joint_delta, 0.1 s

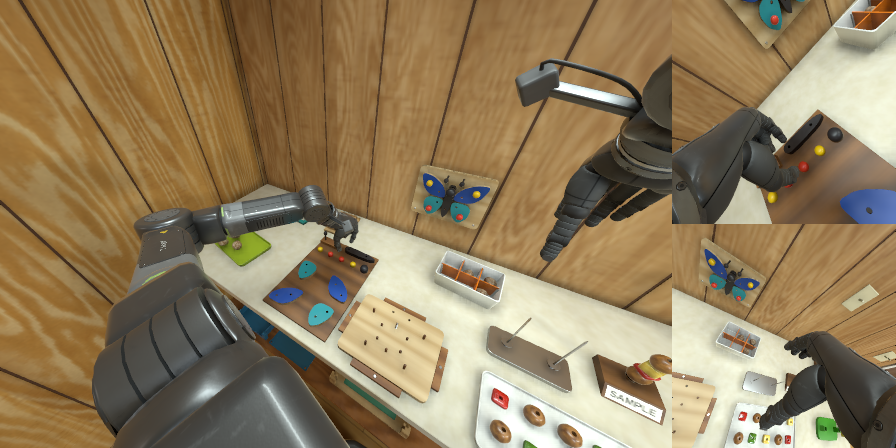R joints 119 13 -81 95 -98 97 -99, 435 32 391, 0 0 -100, 100 0 0, 96, tips 15 -12 123, 21 106 124, 4 106 125, -13 107 122, -28 104 102. L joints 9 78 -14 110 60 -56 28, 437 435 90, 0 0 -100, -100 -1 0, 25, tips 15 -19 124, 15 -74 126, 7 -44 74, -10 -41 66, -22 -39 60. Torso joints 342. Base. Head 47 38. Camera 56 67 587, 53 58 -62, 73 -68 -1

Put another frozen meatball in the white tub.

R502501501499501501498500 L377676491511542664610499t499500500i500500500m500500500r500500500l500500500 T498 B500500500
